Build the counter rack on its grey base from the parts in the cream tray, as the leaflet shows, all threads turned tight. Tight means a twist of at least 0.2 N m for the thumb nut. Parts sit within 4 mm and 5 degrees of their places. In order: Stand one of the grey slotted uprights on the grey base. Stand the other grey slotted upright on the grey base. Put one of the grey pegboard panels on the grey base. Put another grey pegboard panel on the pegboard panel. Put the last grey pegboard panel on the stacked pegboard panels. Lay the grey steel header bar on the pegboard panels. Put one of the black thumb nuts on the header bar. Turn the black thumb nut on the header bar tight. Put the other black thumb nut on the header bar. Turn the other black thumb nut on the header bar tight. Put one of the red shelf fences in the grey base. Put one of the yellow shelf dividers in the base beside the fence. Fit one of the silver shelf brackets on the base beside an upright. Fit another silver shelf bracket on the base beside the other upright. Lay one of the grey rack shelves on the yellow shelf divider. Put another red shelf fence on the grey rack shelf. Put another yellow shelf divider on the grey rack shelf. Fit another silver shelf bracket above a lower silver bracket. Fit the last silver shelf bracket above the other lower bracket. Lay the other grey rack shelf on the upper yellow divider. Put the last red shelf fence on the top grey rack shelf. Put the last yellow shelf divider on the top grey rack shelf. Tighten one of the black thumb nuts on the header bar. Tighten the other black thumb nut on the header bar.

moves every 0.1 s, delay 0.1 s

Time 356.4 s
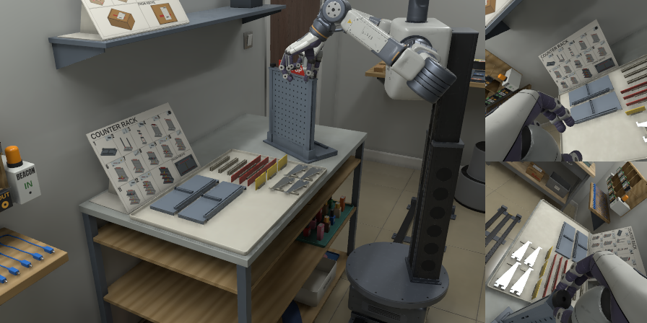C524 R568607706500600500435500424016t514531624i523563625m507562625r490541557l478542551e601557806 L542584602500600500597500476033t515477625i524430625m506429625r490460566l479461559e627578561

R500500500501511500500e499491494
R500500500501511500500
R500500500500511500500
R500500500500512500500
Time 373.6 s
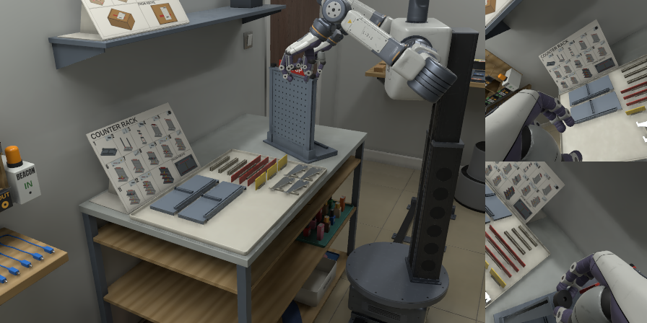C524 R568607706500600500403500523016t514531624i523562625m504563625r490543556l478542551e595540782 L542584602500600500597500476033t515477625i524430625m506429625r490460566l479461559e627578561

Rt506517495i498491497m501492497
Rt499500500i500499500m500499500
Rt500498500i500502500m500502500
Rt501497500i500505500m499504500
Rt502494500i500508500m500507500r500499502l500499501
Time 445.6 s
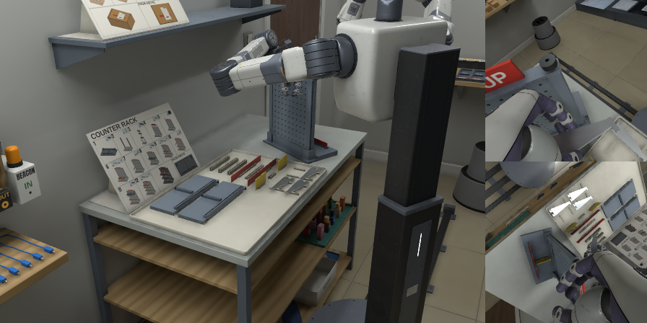C524 R599567705499561579458571444016t515531625i524563626m506562625r490540566l478539559e680536708 L546620695505594467426481435026t515477624i524438626m506433625r490456556l479460553e488589626

R468514487507481494500e467494506 L496470509495482503500e500477506
R468514487507481494500e466494505 L497470509496482503500
R468513487507481495500e466495503 L497471508496483503500
R468512486508481495500 L498471507496483503500
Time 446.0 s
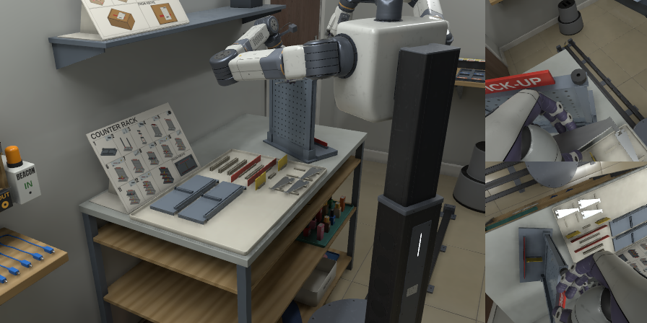C524 R585572700483554582479579443016t515531625i524563626m506562625r490540566l478539559e666534711 L545608699510592463445474421026t515477624i524438626m506433625r490456556l479460553e488581629

R467510486508481495500 L498470507496483503500
R467508487508481495500 L498470506496483503500
R466507487507481494500 L498471505496483503500
R467505486507482495500 L498473504496484503500
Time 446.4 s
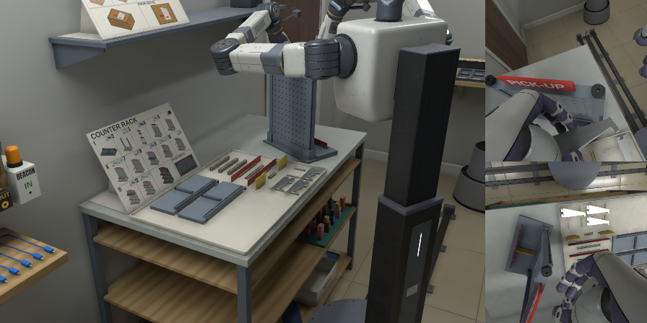C524 R571576695466547581499586449016t515531625i524563626m506562625r490540566l478539559e652533711 L544597701516591461466468412026t515477624i524438626m506433625r490456556l479460553e489572632

R471503487507484495500 L499476503497486502500
R477501490506487496500 L499480502498489502500
R484500494504491498500 L500486502498492501500
R490500496502495499500 L500492501499495501500
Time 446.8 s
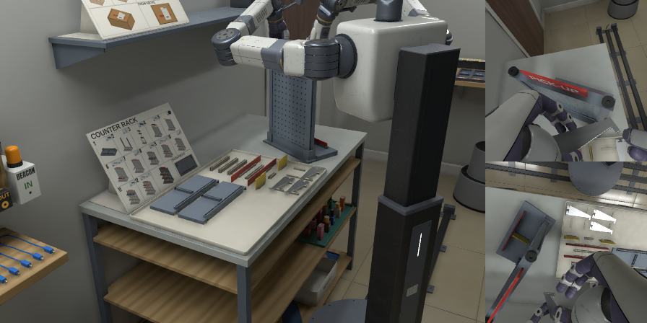C524 R559578690452543576516590459016t515531625i524563626m506562625r490540566l478539559e639532710 L543587703521590461485463408026t515477624i524438626m506433625r490456556l479460553e490566633

L500496501
R499500500500499500500 L500499500
R500500500
hold
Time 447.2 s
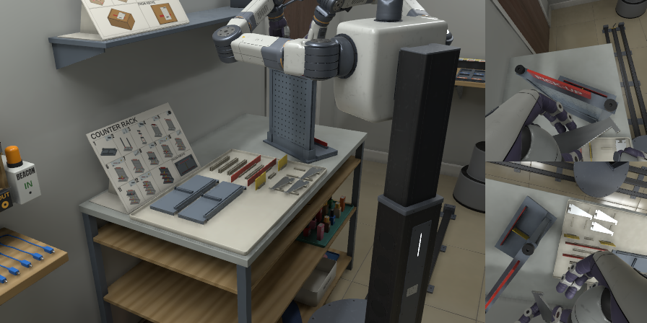C524 R557578689448542575519590462016t515531625i524563626m506562625r490540566l478539559e637532709 L543585703521590461489462408026t515477624i524438626m506433625r490456556l479460553e490564634

L500500500
R499501501
R498502503500501500500
R495505507499501500500
R492507512499501500500e499503501
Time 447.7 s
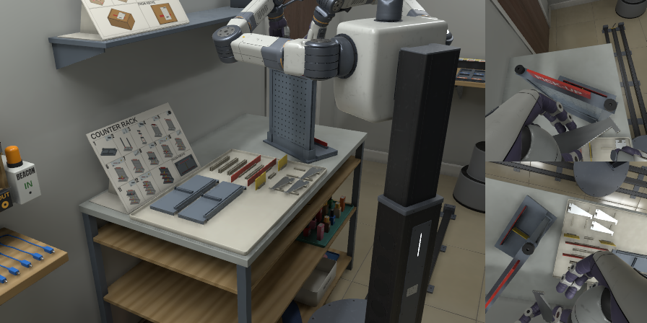C524 R556578689449542575518590461016t515531625i524563626m506562625r490540566l478539559e637532710 L544585703521590461489462408026t515477624i524438626m506433625r490456556l479460553e490564634

R489509516
R489509517
R489510515
R491508514
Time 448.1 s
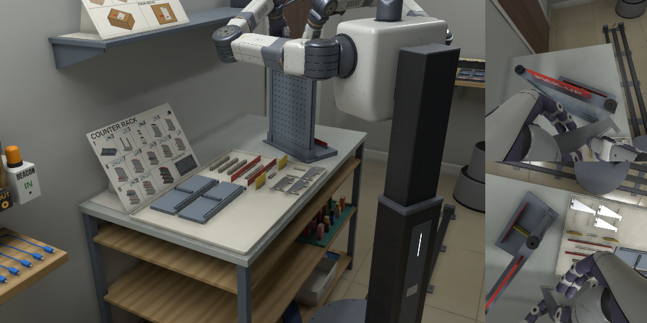C524 R552582695449543575518590460016t515531625i524563626m506562625r490540566l478539559e636534710 L544585703521590461489462408026t515477624i524438626m506433625r490456556l479460553e490564634

R493506511
R495504507
R497502504
hold
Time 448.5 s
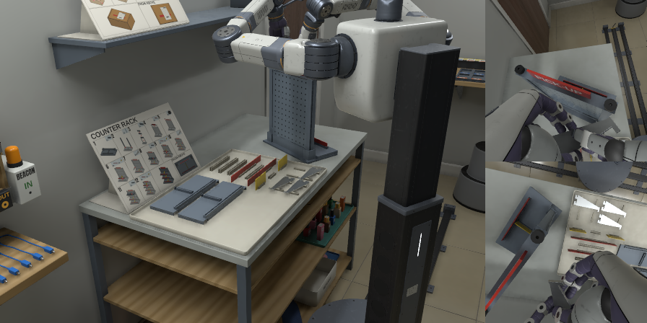C524 R549584699449543575518590460016t515531625i524563626m506562625r490540566l478539559e636537711 L544585703521589461489462408026t515477624i524438626m506433625r490456556l479460553e490564634

R500500500
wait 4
Rt500506500i500495500m500496500
hold
Rt500506500i500494500m500496500
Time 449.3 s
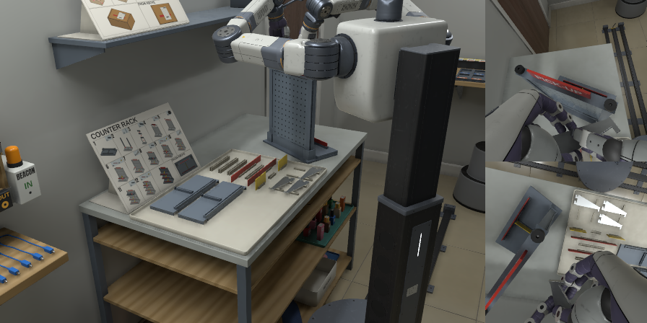C524 R549584699449543575518590461012t515533625i524560626m506560625r490540566l478539559e636537711 L544585703521589461489462408026t515477624i524438626m506433625r490456556l479460553e490564634

Rt500505500i500494500m500496500
Rt500505500i500494500m500496500
Rt500505500i500494500m500495500
Rt500500499i500498499m500495500
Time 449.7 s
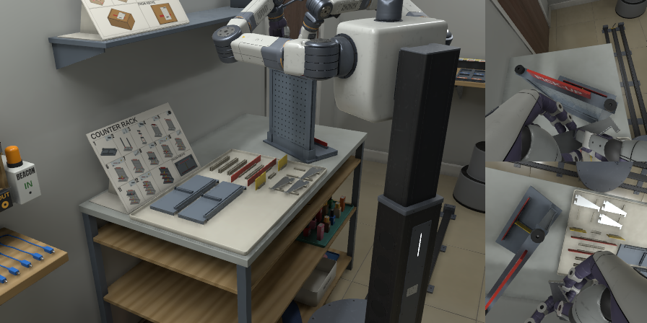C524 R549584699449543575518590461001t515539625i524554626m506555625r490540566l478539559e636537711 L544585703521590461489462408026t515477624i524438626m506433625r490456556l479460553e490564634

Rt500504499i499496499m501500500
Rt502517494i498492497m500495497r500500499l501500499
Rt503530487i496486494m499490493r500500497l501500497
Rt505537481i495481491m498485491
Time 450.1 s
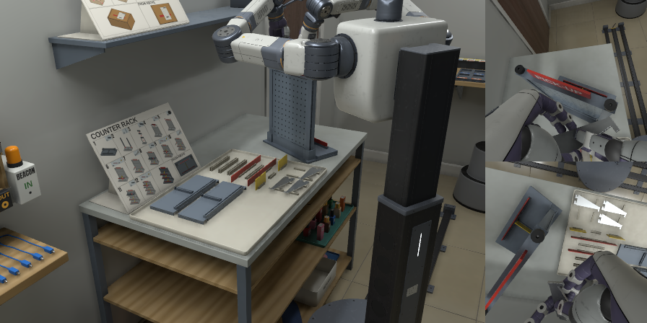C524 R549584699449543575518590461000t515540625i524553626m506554625r490540565l479539559e636537711 L544585703521589461489462408026t515477624i524438626m506433625r490456556l479460553e490564634

Rt505535481r500500497l501500497 Lt501490498i499506498m500503499l500501501
Rr500500497l501500498 Lt500497500i500502500m500501500
Rl500500498 L500499501t500501500i500499500m500499500l500499500
Ri496480491r500500497l500500498 L500497501t500503500i500497500m500497500l500499499
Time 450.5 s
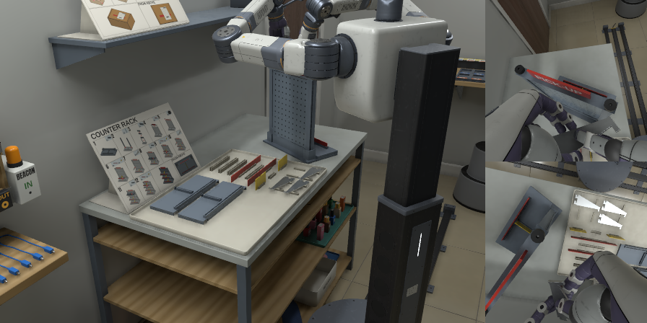C524 R549584699449543575518590460000t515541624i522553626m509553624r490540561l479539555e636537711 L544585703521590461489462408028t515478625i524437626m506432625r490456556l479461554e490564634

L499495502t500504500i500495500m500495500
Ri496481491m496485491r500501497l500501498 L497489505t500507499i500486499m500493500r500502503l501501502
L496482508t500503499i500489499r500504505l501501504
L495477510t500501500r500501504
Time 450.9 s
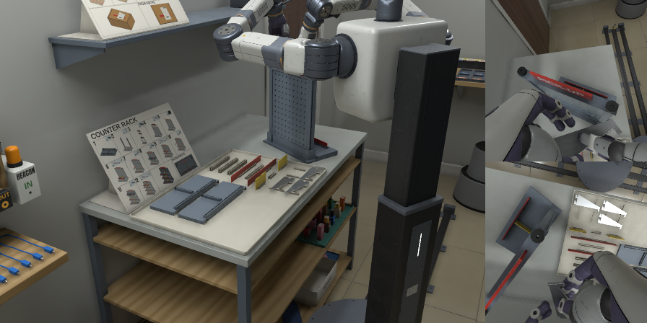C524 R549584699449543575518590461000t514541624i523552626m506554625r490540558l479540553e635537711 L543582704522589461489462408041t515483624i524428626m506426625r490458557l478461554e491563634

Rt507534482r500501499l500501499 L495478509t500498500r500501503
L497486506r500500502l500500502
Lt500499500r500500502
Rt508534482m501485492r499501499l500501499 Lr500500502l500500502
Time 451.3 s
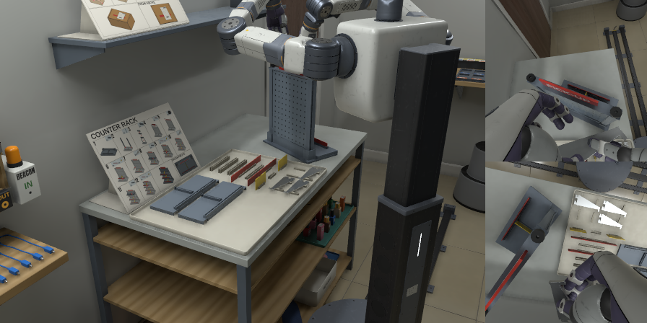C524 R549584699449543575518590461000t513542624i522552626m504554625r490541557l478541552e635537711 L541575707521589461489462408043t515482624i524424625m506425625r490459562l478461558e494558637

Lr500500502
Lr500500502
Rm499484491r500501499l502498502 Lr500500502
Rm498484491 Lr500500502
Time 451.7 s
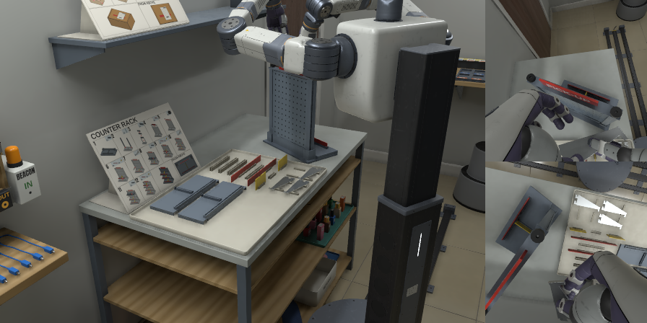C524 R549584699449543575518590461000t514542624i522552626m507554625r490542556l478542551e635537711 L541575707521590461489462408043t515482624i524424625m506425625r490459564l478461559e494558637

Rl501498502
Rl501498502
hold
hold
hold
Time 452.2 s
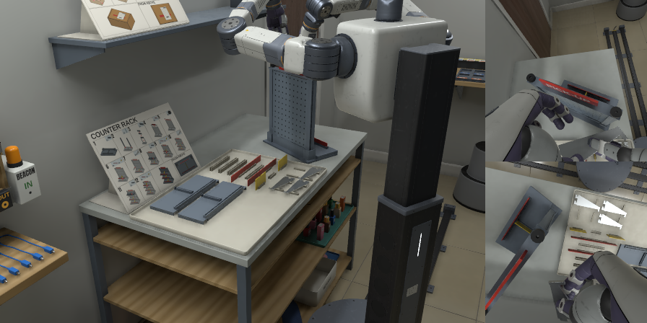C524 R549584699449543575518590461000t514542624i522552626m507554625r490543556l479538554e636537711 L541575707521589461489462408043t515482624i524424625m506425625r490459566l478461559e494558637

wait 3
B500498501
B503494505
B508488511
B512481517
B515473522
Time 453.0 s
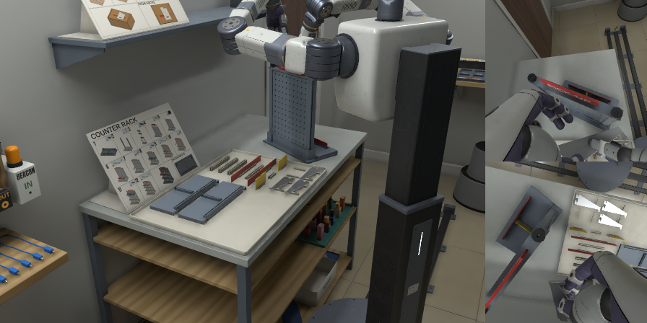C524 R549584700448543574519590461000t514542624i522552626m507554625r490543556l479538554e635537714 L541574708522590462490463408043t515482624i524424625m506425625r490459566l478461559e494558638

L501501503499500500500 B518467527
B521461532
B523455537
B524449541
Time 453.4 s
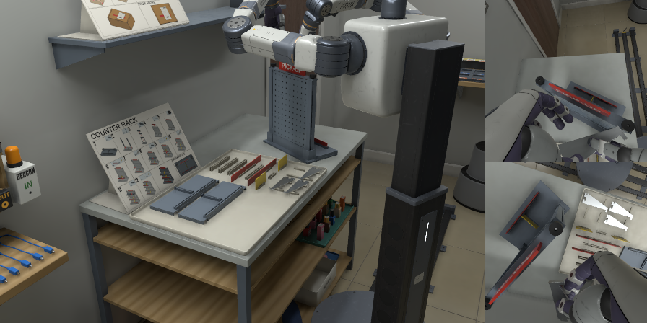C524 R548584709442543570522590462000t514542624i522552626m507554625r490543556l479538554e633537729 L540575715525589463498462407043t515482624i524424625m506425625r490459566l478461559e499558642

B525444544
B525440546
B523436548
B522433550
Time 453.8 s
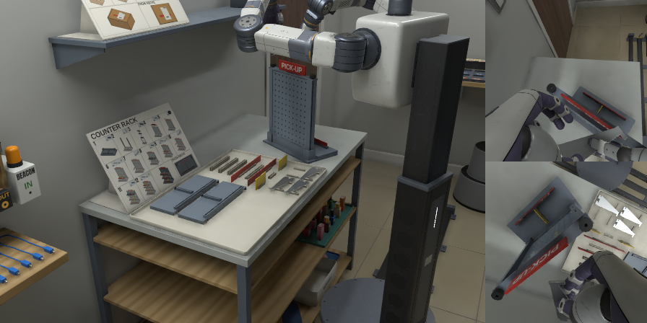C524 R548584721434543562526590465000t514542624i522552626m507554625r490543556l479538554e630537752 L539575727530589466510462408043t515482624i524424625m506425625r490459566l478461559e508558648

B520431551
B517430551
B515430550
B512431550
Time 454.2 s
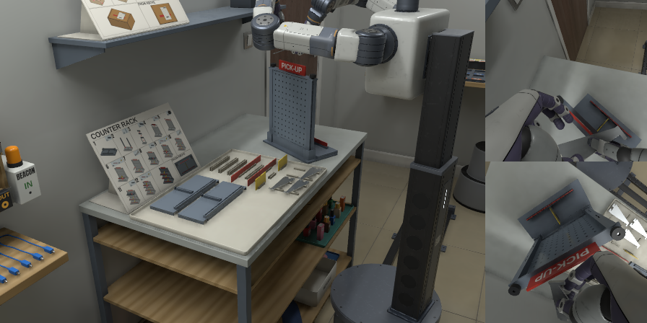C524 R551584734425543551531590470000t514542624i522552626m507554625r490543556l479538554e627537776 L541575738534589471523462410043t515482624i524424625m506425625r490459566l478461559e522558656

B508434548
B506438545
B504441542
B501447538
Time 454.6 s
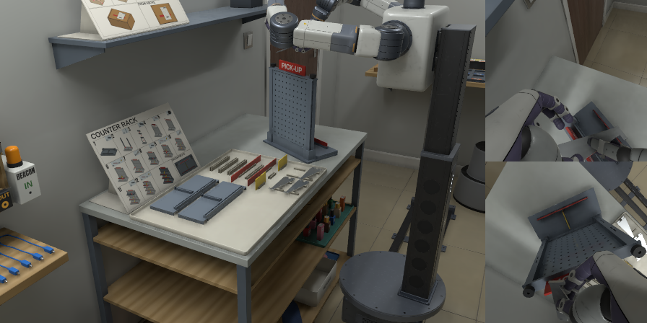C524 R555584744419543540535590474000t514542624i522552626m507554625r490543556l479538554e624537797 L544575747538589476536462415043t515482624i524424625m506425625r490459566l478461559e537558663

B499453534
B499459530
B498467525
B498474520
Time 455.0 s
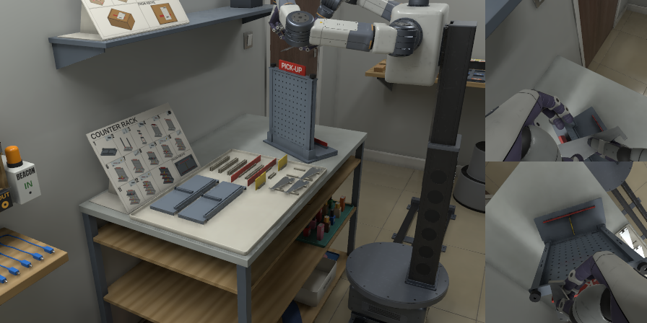C524 R559584751415543531538590478000t514542624i522552626m507554625r490543556l479538554e622537810 L548575752540589480545462419043t515482624i524424625m506425625r490459566l478461559e550558668

B498481514
B498489508
hold
hold
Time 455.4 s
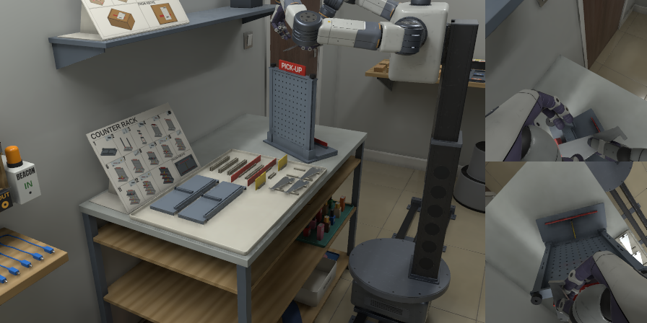C524 R561584753414543527539590480000t514542624i522552626m507554625r490543556l479538554e622537815 L550575754541589482548462421043t515482624i524424625m506425625r490459566l478461559e556558670

hold
hold
hold
hold
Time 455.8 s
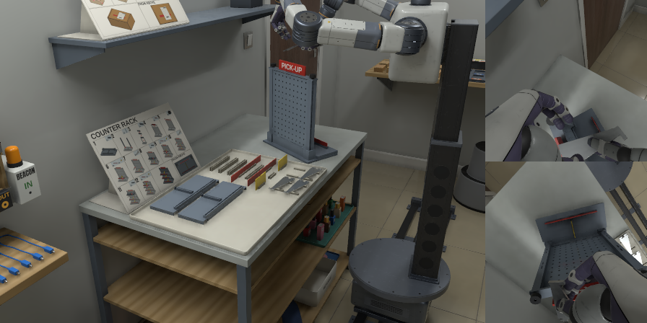C524 R561584752414543527539590480000t514542624i522552626m507554625r490543556l479538554e621537815 L550575753541589482548462421043t515482624i524424625m506425625r490459566l478461559e556558670

R502502506498500499500
R503505511496501498500
R505511521492502495500
R507517530489502493500
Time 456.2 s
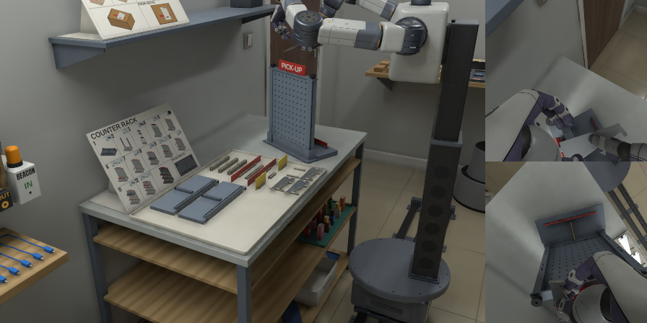C524 R562585754414545526540589478000t514542624i522552626m507554625r490543556l479538554e623538818 L550575754541589482548462421043t515482624i524424625m506425625r490459566l478461559e556558670

R508524538485502491500
R507531540483502490500
R504537537482502489500
R501542532482502489500e528535525
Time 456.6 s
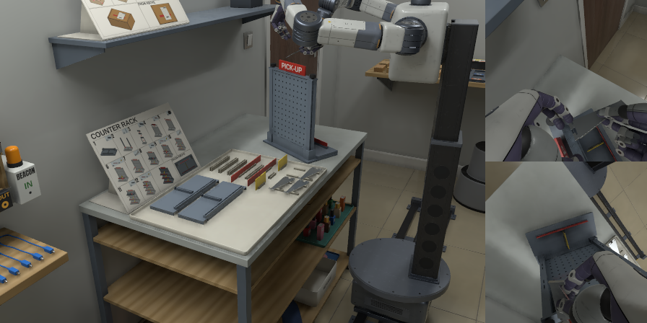C524 R565594767421558519548578461000t514542624i522552626m507554625r490543556l479538554e633549831 L550575754541589482548462421043t515482624i524424625m506425625r490459566l478461559e556558670

R498546527483502489500e523531518
R496549523483502489500
R493552519482501489500
R491552515482501489500
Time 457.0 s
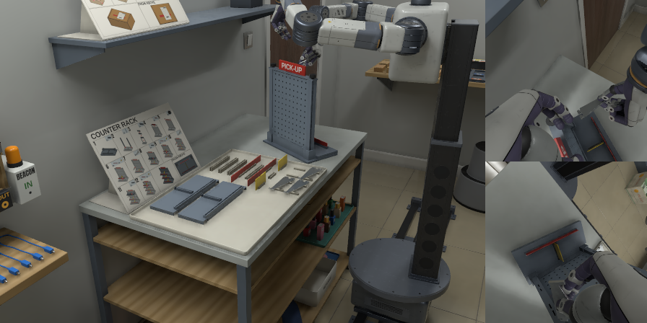C524 R565613778431572505557559443000t514542624i522552626m507554625r490543556l479538554e643563839 L550575754541589482548462421043t515482624i524424625m506425625r490459566l478461559e556558670

R490554512483500488500
R489554508483500488500
R487554504483500488500e487533487
R486552502483500489500
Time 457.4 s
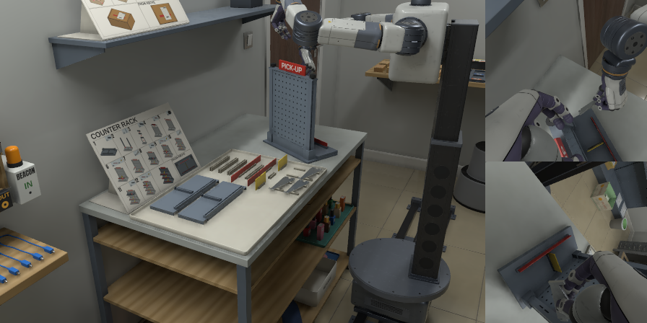C524 R562634783444582487565533431000t514542624i522552626m507554625r490543556l479538554e642578838 L550575754541589482548462421043t515482624i524424625m506425625r490459566l478461559e556558670

R486549500483500489500
R486545498484500489500
R486538496486500490500
R486530494488500491500
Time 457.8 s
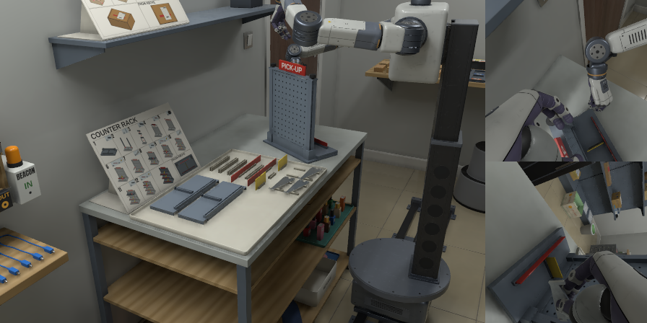C524 R557654782457584467568505427000t514542624i522552626m507554625r490543556l479538554e634591829 L550575754541589482548462421043t515482624i524424625m506425625r490459566l478461559e556558670

R487522492492500494500
R488514491495500496500
R491507493
R494502495
